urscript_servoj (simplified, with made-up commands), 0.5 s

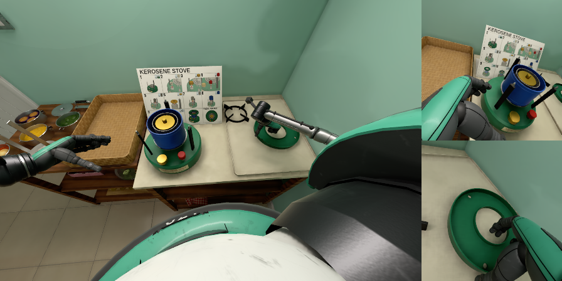R joints 18 54 -37 90 20 -90 112, 416 -455 46, 0 0 -100, 6 -100 0, 82, tips 15 -2 124, 24 95 125, 7 95 125, -10 40 66, -21 40 59. L joints -5 28 17 115 79 -78 19, 401 218 242, -15 -79 -59, -99 11 10, 96, tips 15 12 123, 21 -106 124, 4 -106 125, -13 -107 122, -28 -104 102. Torso joints 380. Base. Head -20 54. Camera 77 -25 627, 54 -20 -82, -34 -94 1
right: servoj([0.3187, 0.9411, -0.6511, 1.5783, 0.3434, -1.5739, 1.9607])
right: rq_move(37)
right: set_thumb([0.015, -0.002, 0.124])
right: set_index([0.024, 0.095, 0.125])
right: set_middle([0.007, 0.095, 0.125])
right: set_ring([-0.010, 0.040, 0.066])
right: set_little([-0.021, 0.040, 0.059])
left: servoj([-0.0932, 0.4970, 0.2907, 2.0052, 1.3745, -1.3595, 0.3251])
left: rq_move(0)
left: set_thumb([0.015, 0.012, 0.123])
left: set_index([0.021, -0.106, 0.124])
left: set_middle([0.004, -0.106, 0.125])
left: set_ring([-0.013, -0.107, 0.122])
left: set_little([-0.028, -0.104, 0.102])
set_torso([0.380])
set_base([0.000, 0.000, 0.0000])
set_head([-0.3488, 0.9427])

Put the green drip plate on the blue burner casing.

right: servoj([0.3324, 0.8983, -0.6996, 1.4922, 0.3151, -1.5098, 1.9807])
right: rq_move(36)
right: set_ring([-0.010, 0.040, 0.065])
right: set_little([-0.022, 0.040, 0.058])
left: servoj([-0.0913, 0.4978, 0.2899, 2.0061, 1.3742, -1.3602, 0.3277])
set_base([0.000, 0.000, 0.0003])
